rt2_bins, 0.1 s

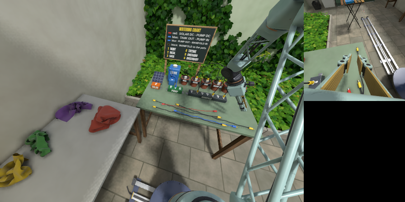R 751 -277 184, -7 -63 -78, -95 28 -14, 26. Base. Camera 56 235 782, 65 22 -73, 31 -95 0

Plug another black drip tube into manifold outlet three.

0 122 120 113 123 137 138 218 128 128 128
